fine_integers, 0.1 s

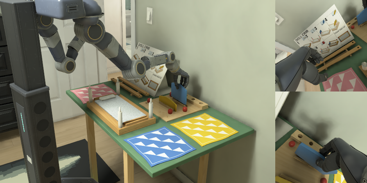R 701 -226 120, 0 0 -100, 98 -21 0, 5, tips 16 34 124, 21 55 126, 4 54 125, -12 52 121, -27 50 109. L 529 211 272, 0 0 -100, -98 18 0, 40, tips 15 -19 124, 21 -75 125, 4 -74 125, -12 -75 122, -28 -77 109. Base. Camera -607 -1195 783, 64 66 -40, 71 -70 0
70145,-22571,11973,-24407,-19720,2,498,1633,3443,12426,2097,5508,12602,421,5375,12521,-1206,5170,12096,-2690,5045,10861,52876,21097,27212,20164,-24068,4,4027,1499,-1925,12426,2095,-7460,12530,415,-7444,12505,-1240,-7508,12170,-2754,-7690,10937,0,0,0

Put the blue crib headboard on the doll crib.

70130,-22579,13576,-24413,-19696,29,0,1691,5037,11884,1998,4495,12198,476,4919,12320,-1207,5078,11998,-2682,5032,10846,52887,21110,27196,20164,-24069,4,4025,1511,-1901,12429,2092,-7419,12540,417,-7450,12502,-1243,-7510,12167,-2747,-7675,10937,2,-4,0
